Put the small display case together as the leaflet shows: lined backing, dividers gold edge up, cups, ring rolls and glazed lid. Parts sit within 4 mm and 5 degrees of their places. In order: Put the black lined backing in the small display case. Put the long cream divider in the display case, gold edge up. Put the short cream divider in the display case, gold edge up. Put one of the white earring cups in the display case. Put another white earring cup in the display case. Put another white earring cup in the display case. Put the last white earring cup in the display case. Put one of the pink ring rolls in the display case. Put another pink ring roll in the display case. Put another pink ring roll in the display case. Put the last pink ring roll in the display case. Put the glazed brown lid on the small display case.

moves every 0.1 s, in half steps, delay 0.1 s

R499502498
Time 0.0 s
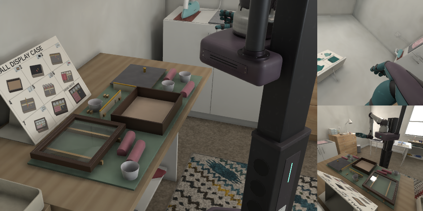C529 R565612629404496527528476593096t515488623i521606624m504606625r487607622l472604602e640545599

B499499504
B496495514
B492491529
B488486543
B484482555
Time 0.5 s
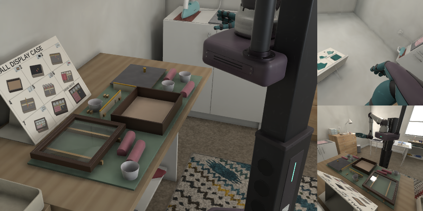C529 R562612627402496520520476595096t515488623i521606624m504606625r487607622l472604602e639545603

B482478564
B480476571
B480475574
B480475575
B480476573
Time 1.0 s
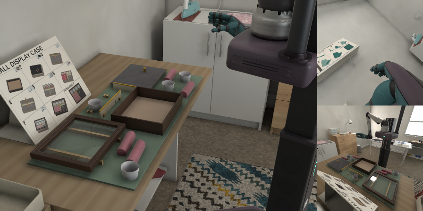C529 R555612618400495495496476597096t515488623i521606624m504606625r487607622l472604602e635545614

B481478568
B484481560
B487484549
B490488537
B494492522
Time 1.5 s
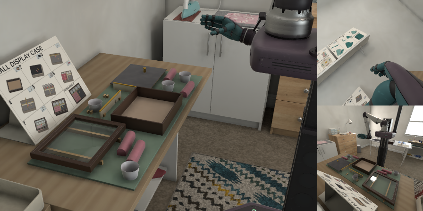C529 R550612610403496474476476594096t515488623i521606624m504606625r487607622l472604602e630546622

hold
hold
hold
hold
hold
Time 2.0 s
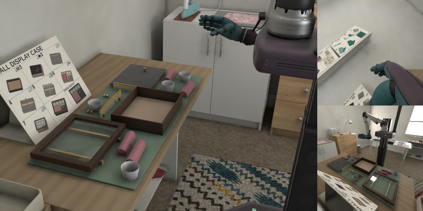C529 R550612609404496473475476594096t515488623i521606624m504606625r487607622l472604602e629546623

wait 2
R498502496
R495504498501500497500
R488506497499500494500e481482497
R481508497500500491500e467476499
R474510496499500487500e458470499
R468514497500500485500e449470498
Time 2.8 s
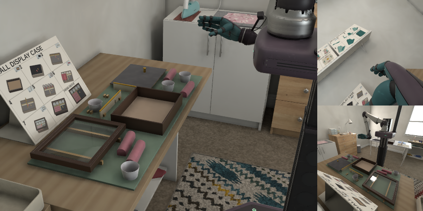C529 R548613609404499473474477594096t515488623i521606624m504606625r487607622l472604602e624544623

R463516496500500480500e438464494
R458520494501500478500e431460493
R455520491502500475500e425456487
R451520489502500475500e418454483
R450520485503500472500e408450475
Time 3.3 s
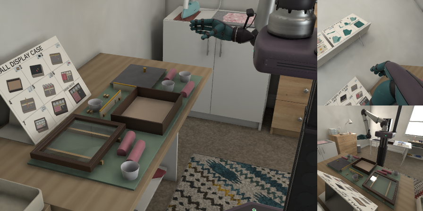C529 R539617609405514473471481594096t515488623i521606624m504606625r487607622l472604602e609537623

R448520481504500470500e402446466
R448520477506502469500e401442458
R449520474508502468500e401442449
R450518472510502467500e401440439
R453514468510502467500e403438429
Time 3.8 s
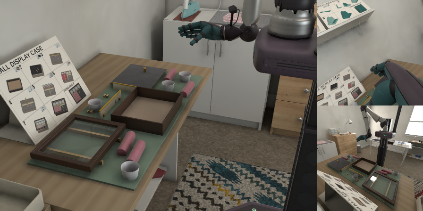C529 R527622605410536474467485593096t515488623i521606624m504606625r487607622l472604602e587527615

R457512462510504467500e407436418
R462508458511504469500e414438409
R467504454511506471500e422438401
R472498451512506473500e433438392
R476496451514506472500e444438387
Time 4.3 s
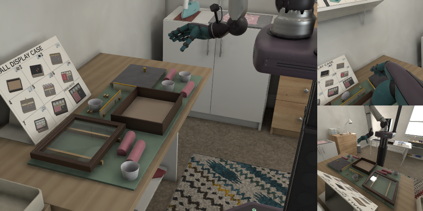C529 R519625598421558480467486593096t515488623i521606624m504606625r487607622l472604602e567516597

R482492453515508474500e458440383
R485490456516508476500e468444383
R488488462518510477500e480448384
R490486467521512478500e490452388
R492484471522514480500e501456393
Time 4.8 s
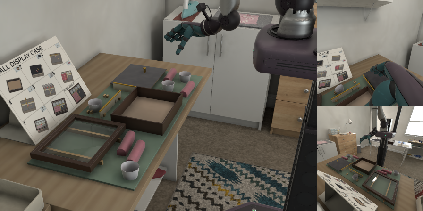C529 R515623589433574492469481593096t515488623i521606624m504606625r487607622l472604602e558506573

R493482470520516480500e509460400
R493482470516516482500e516464408
R496484467512514484500e520468417
R499488463511512484500e526472425
R501490458507512486500e529474433
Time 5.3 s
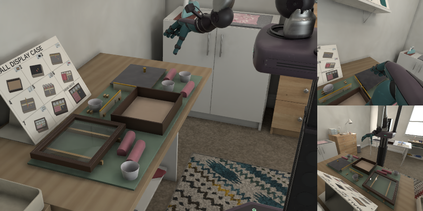C529 R514620583444583509476474593096t515488623i521606624m504606625r487607622l472604602e559500553

R504492455503510486500e533476440
R507494451499510487500e535476445
R509496450497508488500e536478453
R509498450496506491500e535482461
R508498453496504491500e534482468
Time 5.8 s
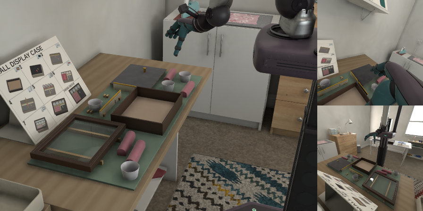C529 R515618574453587514481475595096t515488623i521606624m504606625r487607622l472604602e564496541

R509500455494504492500e532484473
R508502459495504493500e530486478
R509502466496502495500e528488483
R508502473496502495500e523490488
R506502480e521490493
